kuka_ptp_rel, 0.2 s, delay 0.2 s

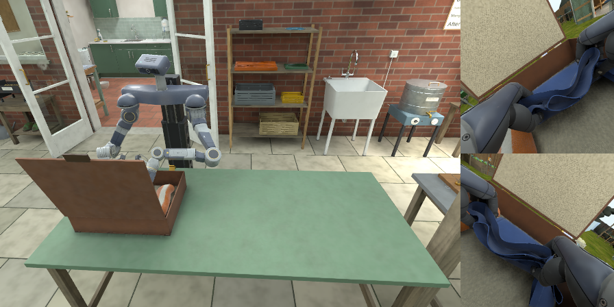R joints 71 35 -79 110 34 -59 14, 519 -189 873, 23 19 -95, 95 17 27, 3, tips 16 40 123, 20 60 126, 4 57 126, -12 51 122, -28 53 109. L joints 24 56 -89 102 10 -70 75, 516 -29 872, 24 -19 -95, -95 14 -27, 1, tips 16 -41 123, 21 -59 126, 3 -57 125, -13 -52 122, -27 -53 109. Torso joints 536. Base. Camera 1488 544 1744, -85 -8 -52, -8 100 -2

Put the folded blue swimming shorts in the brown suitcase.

R: PTP_REL {A1 -0.23, A2 -0.49, A3 -0.34, A4 -1.47, A5 0.05, A6 0.47, A7 -0.45}
R: GRIP(0.0)
L: PTP_REL {A1 0.06, A2 -0.69, A3 -0.27, A4 -1.31, A5 0.36, A6 0.98, A7 -0.43}
L: GRIP(0.0)
